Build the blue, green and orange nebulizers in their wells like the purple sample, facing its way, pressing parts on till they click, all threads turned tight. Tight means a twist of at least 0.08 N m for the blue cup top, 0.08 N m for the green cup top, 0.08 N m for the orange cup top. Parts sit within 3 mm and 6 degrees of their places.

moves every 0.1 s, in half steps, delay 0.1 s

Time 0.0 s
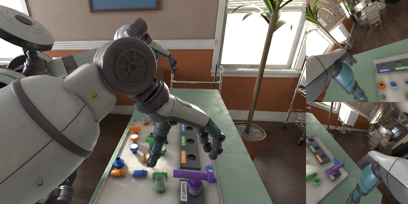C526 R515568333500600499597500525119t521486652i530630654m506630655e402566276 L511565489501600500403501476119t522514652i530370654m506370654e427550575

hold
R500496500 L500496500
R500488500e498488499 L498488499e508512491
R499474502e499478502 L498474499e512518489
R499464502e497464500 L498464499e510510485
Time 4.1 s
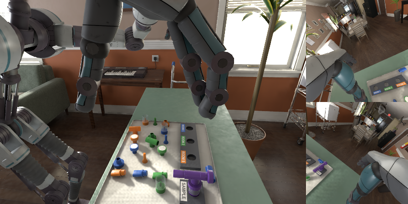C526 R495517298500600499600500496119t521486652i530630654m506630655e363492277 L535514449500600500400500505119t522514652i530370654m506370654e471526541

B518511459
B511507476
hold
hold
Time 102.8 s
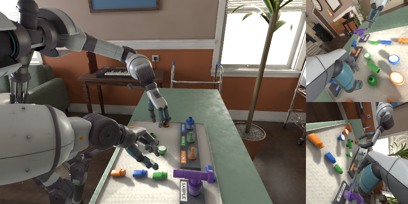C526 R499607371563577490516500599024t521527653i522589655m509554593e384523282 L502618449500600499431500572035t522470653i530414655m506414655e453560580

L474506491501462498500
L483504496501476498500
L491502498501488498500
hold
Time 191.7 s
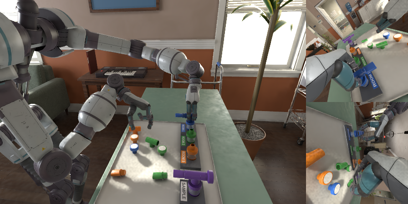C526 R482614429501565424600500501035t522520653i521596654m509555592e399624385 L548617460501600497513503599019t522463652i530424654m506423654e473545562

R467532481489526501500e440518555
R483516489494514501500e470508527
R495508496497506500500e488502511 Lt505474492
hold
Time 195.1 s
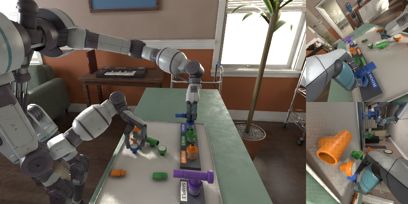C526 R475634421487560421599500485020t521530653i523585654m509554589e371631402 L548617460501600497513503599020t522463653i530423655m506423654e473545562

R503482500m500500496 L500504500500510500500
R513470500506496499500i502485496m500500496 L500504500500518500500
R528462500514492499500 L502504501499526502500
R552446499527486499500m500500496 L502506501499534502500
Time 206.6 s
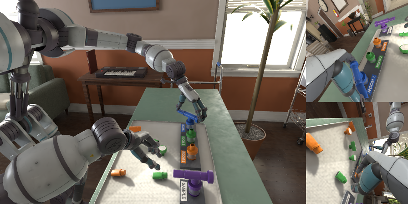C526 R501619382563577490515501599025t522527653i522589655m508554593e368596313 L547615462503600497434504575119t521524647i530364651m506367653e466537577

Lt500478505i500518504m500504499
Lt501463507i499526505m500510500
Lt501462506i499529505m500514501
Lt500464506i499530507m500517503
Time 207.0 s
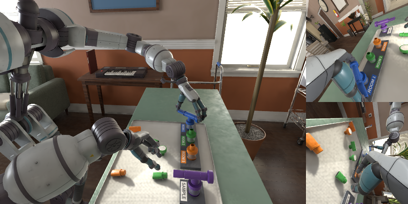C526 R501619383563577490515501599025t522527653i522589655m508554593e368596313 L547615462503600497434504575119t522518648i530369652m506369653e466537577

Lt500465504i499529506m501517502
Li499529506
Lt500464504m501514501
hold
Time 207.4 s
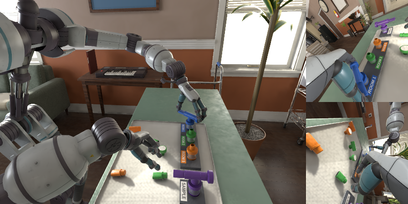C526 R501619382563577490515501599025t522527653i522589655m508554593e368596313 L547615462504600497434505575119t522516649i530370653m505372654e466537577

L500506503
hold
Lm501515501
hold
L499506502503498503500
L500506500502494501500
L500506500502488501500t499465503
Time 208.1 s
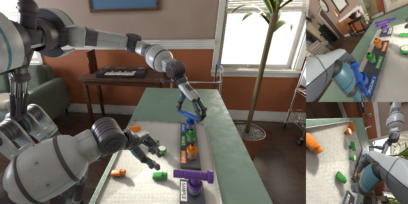C526 R501619382563577490515501599025t522527653i522589655m508554593e368596313 L547615462503600497433505574119t522515650i530369653m505372654e466537577

L500506500502480501500i498531506
L500506500502470501500t500466503
L500506497502464501500i498532506m501516501e502512491
L500506497502462501500m501517501
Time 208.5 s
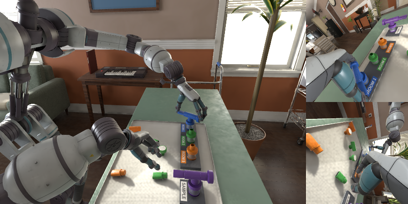C526 R501619383563577490515501599025t522527653i522589655m508554593e368596313 L546615462503600497422504563119t522514651i530367652m506371654e466538577

L500506497502460501500t499467502
L501506496503460500500
L503506497503460500500t498473502i498529506m501514501
L503506497501466498500t498481502i498524506m501511502
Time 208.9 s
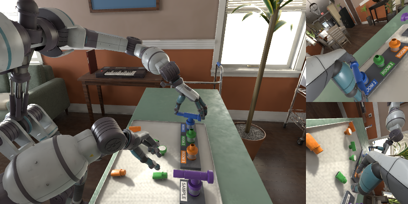C526 R501619383563577490515501599025t522527653i522589655m508554593e368595313 L546615461503600498408504539119t522514651i530367652m506370654e466542574

L503506497501470498500t498486501i498521506
L503506497501480498500t498487501i498520506e509506486
L503506500500488500500m501512501
L502506501t498489501i498520506m501510501
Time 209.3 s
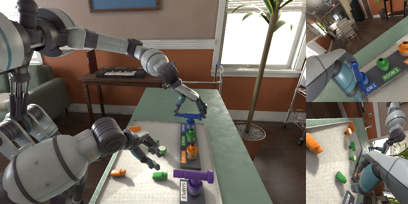C526 R501619382563577490515501599025t522527653i522589655m508554593e368595313 L547615460504600499403504522119t522515651i530365652m505371655e468545571

L500506500502496501500t498479502i498528507m501513501
Lt498469503i498535507m501516501
Lt498468503m501517501
Lt499468503
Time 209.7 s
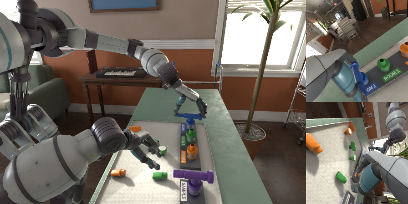C526 R501619382563577490515501599025t522527653i522589655m508554593e368595313 L547615460504600499402504520119t522515650i530368653m506371655e468545571

L499506502
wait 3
Lm502517501
hold
L502506501t498469503i498532506
L500502500500500500500t498476502i498528506m501514501
hold
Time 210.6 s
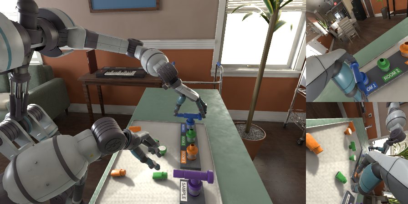C526 R501619383563577490515501599025t522527653i522589655m508554593e368595313 L546615461504600499402504520119t522516651i530368653m506371655e468545571

L503502500
Lt498477502m501515501
L503502500t498482503i498523506m501513501
Lt499493502i499508503m501505501
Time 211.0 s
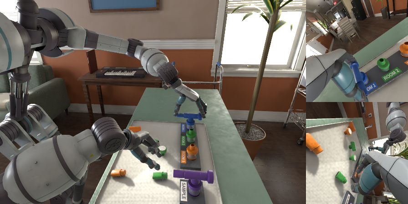C526 R501619383563577490515501599025t522527653i522589655m508554593e368595313 L546615460503600499402503520119t522516651i530366652m506370655e468545571

Lt500499500i500501500m500499500
Lt500499500i500500499
Lt500499500i500499499m500498499
Lt500499501i500499499m500499499
Lt500500501i500497499m500497498
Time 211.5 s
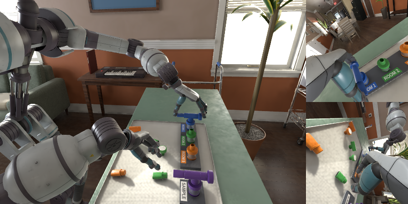C526 R501619383563577490515501599025t522527653i522589655m508554593e368595313 L546615461504600499402504520119t522518650i531365651m506368654e468545571

Lt500504498i500494496m500494496
Lt500509495i499493495m500491494
Lt498511493i499491494m500489493
Lt499507494i500493494m500491494
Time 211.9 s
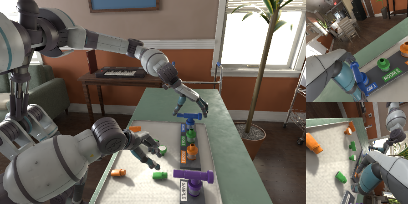C526 R501619382563577490515501599025t522527653i522589655m508554593e368595313 L547615461504600499402504520119t522525647i530359647m506361649e468545571

Lt500502497i500497497m500496497
Lt500499500i500500499m500499500
Li500502502m500501501
hold
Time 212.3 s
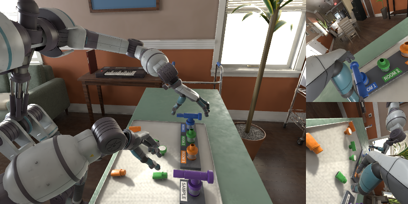C526 R501619382563577490515501599025t522527653i522589655m508554593e368595313 L547615460504600499402504520119t521528643i530355643m506355645e468545571

hold
Lt500499500i500501501
Lm500501500
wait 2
R497508500501498498500 L500494500
R494516501 L500482500
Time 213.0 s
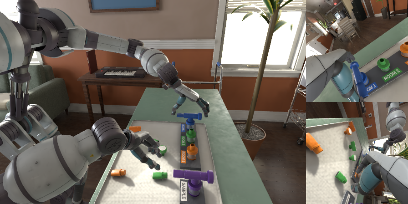C526 R501619383563577490515500599025t522527653i522589655m508554593e368595313 L547615461504600499402504520119t521527644i530357645m506356646e468545571

R498530499 L500454500
R504540498 L500432500
R511550499 L502440501e506468505
R514556499 L500466500
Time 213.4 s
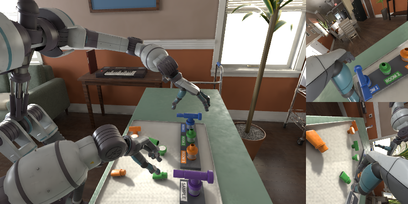C526 R501626382563577491514500599025t522527653i522589655m508554593e366596314 L547605461504600499402504520119t521527644i530357645m506356646e468542572

R515554497 L500486500
R514544499
R508530499
R506520499
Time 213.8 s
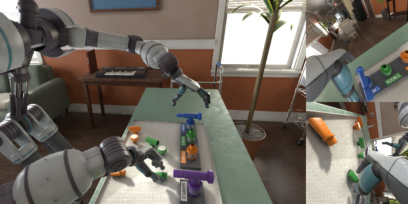C526 R504636382563577491514500599025t522527653i522589655m508554593e367599317 L547602461504600499402504520119t521527644i530357645m506356646e469539572

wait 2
R500500500
hold
Rt500502500i500498500 Lt500499501i500502501m500501501
Rt500505500i501495500 Lt500495503i500506504m500505504
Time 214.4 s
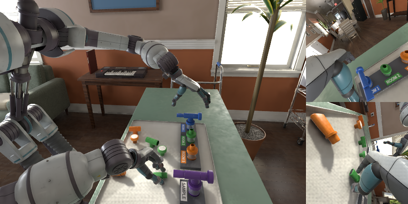C526 R505638382563577491514500599025t522527653i522589655m508554593e367600318 L547602461504600499402504520119t521527644i530357645m506356646e469539572

Ri501495500 Lt501492505i500509506m500508506
Rt500505500i501495500 Lt501490506i500511506m500510506
Rt500504500i500495500 Lt500492505i500511506m500511505
Rt500504500i500495500 Lt500494503i500511504m500511503
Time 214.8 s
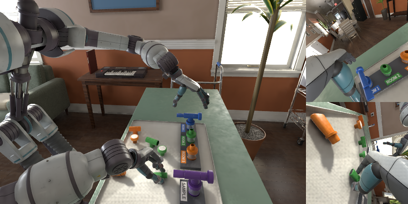C526 R505638382563577491514500599017t522531653i523584655m508554593e367600318 L547602461504600499402504520119t522520649i530365651m506364652e469539572

Rt499504500i500495500 Lt500493502i500510502m500511501
Rt499504500i500495500 Lt500491502i500509500m500510500
Rt500503499i500495499 Lt500490501i500508500m500510500
Rt502510497i502489497m500500497 Li500508500m500510500
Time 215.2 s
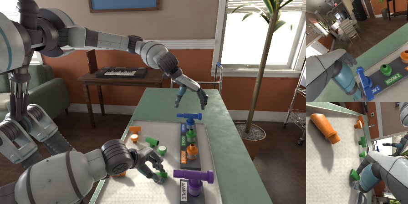C526 R505638382563577491514500599012t521535654i523580655m508554593e367600318 L547602461504600499402504520111t521510652i530379655m506378654e469539572

Rt502517495i503483494m500499496 Lt500494500i500510500m500511500
Rt502513496i502489496 Lt500493500i500511500m500511500
Rt501507498i501494498m500500496 Lt500490500i500511500m500511500
Rm500500496 Lt500489500i500510500m500511500
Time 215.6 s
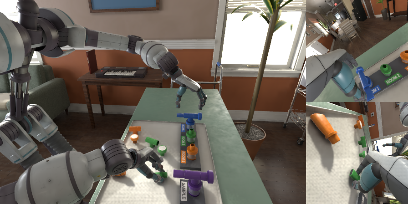C526 R505638382563577491514500599009t522536653i524578654m508553589e367600318 L547602461504600499402504520089t521501653i530391654m506391654e469539572

Rm500500496 Lt500489500i500510500m500511500
Rm500500496 Lt500489500i500511500m500511500
Lt500489500i500506500m500505500
Rm500500496 Lt500489500i500505500m500504500
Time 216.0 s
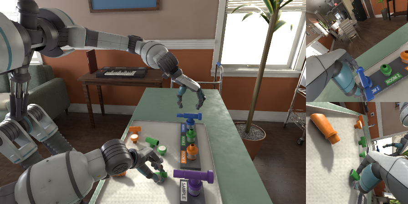C526 R505638382563577491514500599010t522535653i524579654m508554584e367600318 L547602461504600499402504520062t521487653i530405655m506405654e469539572

Lt500489500i500504500m500503500
Rm500501497 Lt500498500m500502500
Li500501500
Lt500499500m500501500
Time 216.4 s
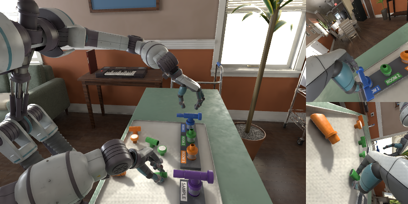C526 R505638382563577491514500599011t522535653i524579654m509554580e367600318 L547602461504600499402504520046t521477653i529411655m506410654e469539572

Rm500501499 Lt500498500i500501500m500500501
Lt501491499i500506499m500502500
Lt500499500i501500500m500501500
Lt500498500i501500500
R500498500 L498500499t499501501i500497501
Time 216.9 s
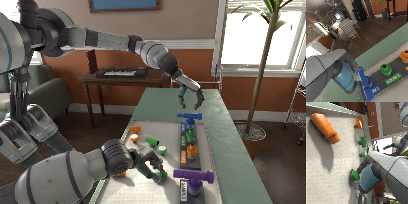C526 R505638382563577491514500599011t522535653i524579654m509556579e367600318 L547602461504600499402504520040t522473653i530413654m506411654e469539572

R507484501 L495502496500506500500
R517466501500500497500e516500503 L488504493500514500500
R532434502499500494500e530498501 L479508488502524501500
R542408506498500493500e545492498 L468514482502536501500
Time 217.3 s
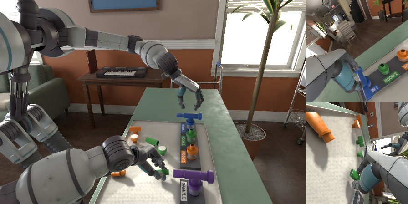C526 R507633382564576491514500599011t522535653i524579654m509556579e368600318 L545602460504600499404504527042t521473654i530411655m506411654e468539573

R550392505496500492500t502508498i501492498e557488497 L458516476499548502500
R547396505498500493500t502507499i500493499 L451518471499554502500
R534422502499500494500 L446520469499558502500
R522450502i501493498 L445520466499560502500
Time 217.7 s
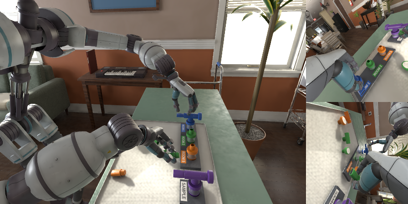C526 R517612383568572490515501599011t523536653i523579655m509555579e379597317 L536606454503600499418503558042t521473654i530411655m506411654e467538575

R510478500500500497500t501508498i501492497 L447518467499560502500e504484501
R503492500t500507498i501493498 L447516467500560503500
L447516467500560503500
L447518467500562503500
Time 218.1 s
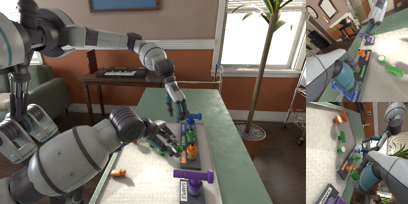C526 R519608383569571489515501599011t523536653i523579654m509555579e383596317 L524610447502600499450502587042t521473654i530411655m506411654e467535576

L445520466500562503500
L447518464500560503500
L445520466500560503500
L445518466500560503500
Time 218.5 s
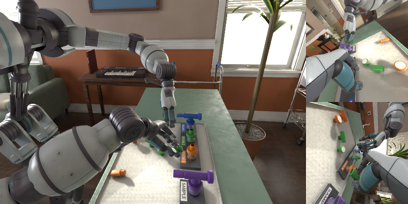C526 R519608383569571489515501599011t522536653i523579655m509555579e383596317 L513614441501600499492501600042t521473654i530411655m506411654e470536571

L447518467500560503500e522520454
L447518467502560501500e525518451
L453518469502554501500e522518451
L459516474502544501500e520518457
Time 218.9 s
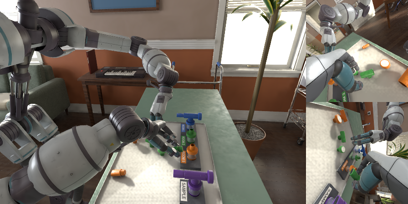C526 R519608383569571489515501599011t522536653i523579655m509555579e383596317 L502618434501600499534500594042t521473654i530411655m506411654e475541562

L475506483502530501500e512510469
L482506490502518501500e509508479
L493502497500508500500e503502490
L496504499e501502496
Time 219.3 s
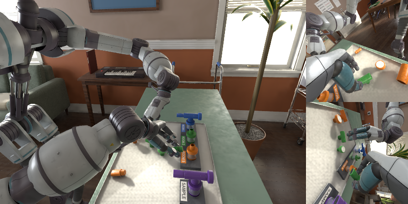C526 R519608383569571489515500599011t522536653i523579655m509555579e383596317 L497620431501600500552500586042t521473654i530411655m506411654e478543555

Le501498498
hold
hold
L496502502
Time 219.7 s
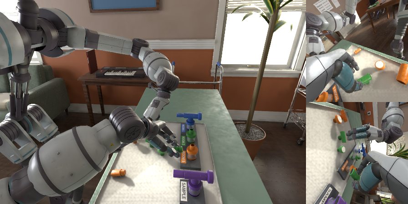C526 R519608383569571489515500599011t522536653i523579655m509555579e383596317 L497620431500600500552500586042t521473654i530411655m506411654e478543555

L492508504
L491518505
L493528505
L495542503499498502500
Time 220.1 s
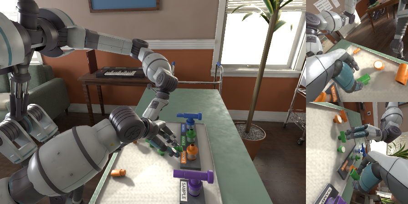C526 R519608383569571489515500599011t522536653i523579655m509555579e383596317 L495622431500600500552500586042t521473654i530411655m506411654e477544556

L499548502
L500546500500500500500
L501538498e500512490
L500526500
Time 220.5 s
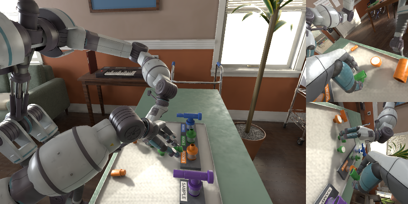C526 R519608383569571489515501599011t522536653i523579655m509555579e383596317 L495632432500600500551501586042t521473654i530411655m506411654e476550555

L500516500
hold
hold
hold
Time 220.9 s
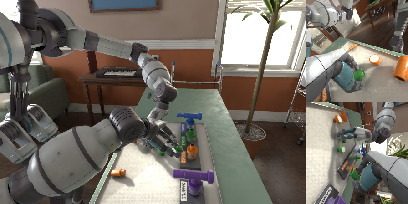C526 R519608383569571489515501599011t522536653i523579655m509555579e383596317 L495635432500600500551500586042t521473654i530411655m506411654e476551554

hold
Rt500508498i502490497 Lt500497500i500503500m500502500
Rt500510498i502488497 Lt500493500i500507500m500505500
hold
Rt500511498 Lt500494500i500507500m500505500
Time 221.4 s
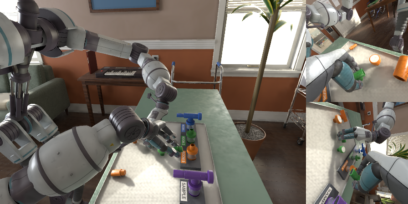C526 R519608383569571489515500599011t522536653i524578654m509555579e383596317 L495635432500600500551500586033t521469654i530416655m506414654e476551554

Lt500495500i500507500m500505500
Lt500495500i500507500m500505500
Lt500495500m500505500
Lt500500499i500501499m500505500
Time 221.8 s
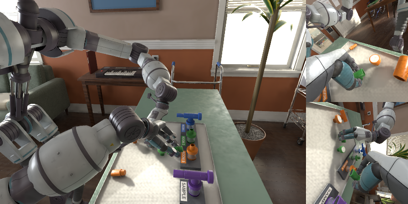C526 R519608383569571489515500599011t521536653i524578655m509555579e383596317 L495635432500600500551500586023t521464654i530422656m506420655e476551554

Lt501493498i500507498m500501499
Lt502482495i500513496m500504498
Rt502511497 Lt503471491i500519494m500506497
Lt503469490i499520493m500508497
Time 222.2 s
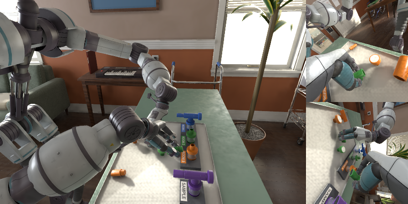C526 R519608383569571489515500599011t521536653i524578655m509555579e383596317 L495635432500600500551500586020t521464653i530424655m506422654e476551554

hold
L502492501t504471490
L506482499
L521464499500496500500
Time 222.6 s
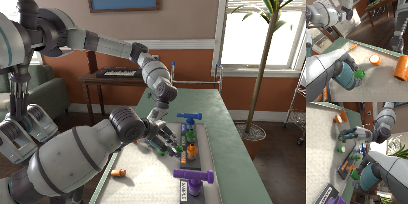C526 R519608383569571489515500599011t522536653i524578655m509555579e383596317 L495634432500600500551500586019t521462653i529424655m506422654e476550554

L538450500500494500500
R500500503 L564438500500492500500e514466496
R501502511 L582434500500488500500e517462488
R500506528 L597432501502486501500e519464482
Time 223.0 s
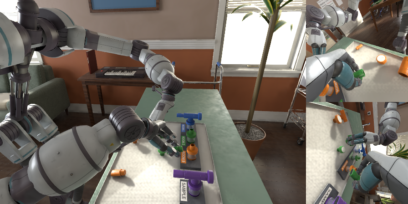C526 R519608383569571489515501599011t522536653i524578655m509555579e383596317 L505623432500600499547501588019t521462653i529424655m506422654e477546554

R501512550 L604434502502484501500e519470477
R502520574 L605444500500484500500e520474472
R504520591 L605458500500486497500e519478467
R502524602 L597478501501486498500e516488464
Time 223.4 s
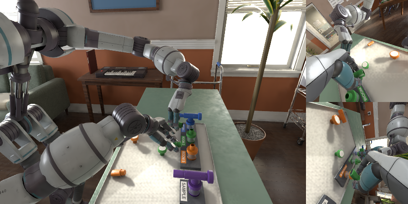C526 R519611395569571489515501599011t522536653i524578655m509555579e386600323 L526610432499600500537501593019t521462653i529424655m505422654e481539550

R502524605 L582492500501488498500e513496464
R500526605 L558508501500492500500e510504472
R500526605 L537516499498494499500
R501524607 L517514501
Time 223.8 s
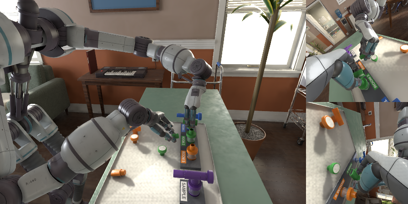C526 R519616417569571489515501599011t522536653i524578655m509555579e391609337 L542609432499600500530501595019t521462653i529424655m505422654e484538542

R501522604e518534582 L506504499
R500522592t502511498 L500500500501500498500
R498520578t503514497i502486496 L500500500501500498500
R500514554501500498500t502513497i501487496
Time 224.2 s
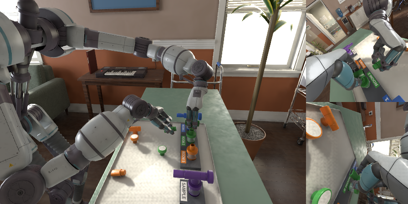C526 R520621437569571489515501599011t522536653i524578655m509555579e396616353 L543610432499600500529500596019t521462653i529424655m505422654e485539541

R501508534t502511497i501489497
R501502514 L498500499
Rt501511497
hold
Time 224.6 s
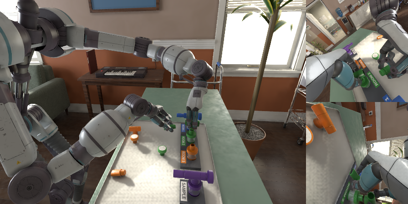C526 R520623443570571489515500599010t523536653i523578655m509555579e397619360 L543610432500600500529500596019t521462653i529424655m505422654e485539541

hold
hold
L502500501501494506500
L503500503502490510500
L502504501502490507500
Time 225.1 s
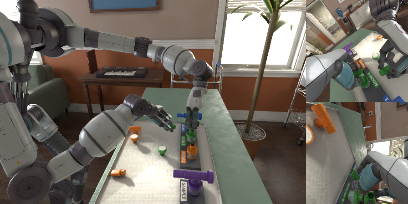C526 R520623443570571489515500599010t523536653i523578655m509555579e397618359 L543610432499600500528500596019t521462653i529424655m506422654e485539541

L500510500500492503500
L500512500500490500500
R499500502 L500510500500486500500
L500508500498484499500
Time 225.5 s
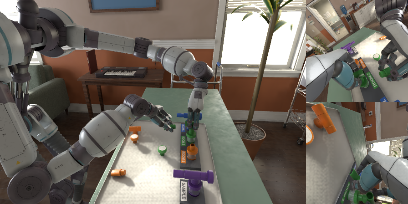C526 R520623443570571489515500599010t523536653i523578655m509555579e397618359 L544612432495600501521500598019t521462653i529424655m505422654e484540541

L500510500498484499500
L502510501
L500510500
L500512500500500500500
